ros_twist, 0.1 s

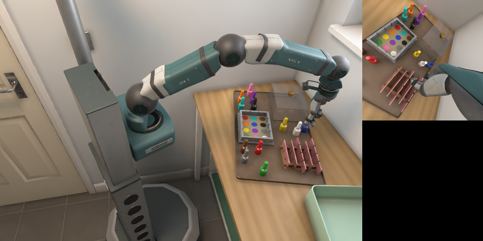R 599 -347 182, -34 -48 -81, 60 55 -58, 0, tips 45 54 115, 21 48 122, 5 40 64. Base. Camera -179 -677 908, 36 61 -71, 85 -52 -2

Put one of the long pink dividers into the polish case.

twist: {linear: {x: 0.050, y: -0.156, z: -0.146}, angular: {x: 0.02, y: -0.02, z: -0.14}}
gripper: {position: 0.000}
thumb: {thumb_x: 0.000, thumb_y: 0.000, thumb_z: 0.000}
index: {index_x: 0.000, index_y: 0.000, index_z: 0.000}
middle: {middle_x: 0.000, middle_y: 0.000, middle_z: 0.000}
cmd_vel: {linear: {x: 0.000, y: 0.000}, angular: {z: 0.00}}
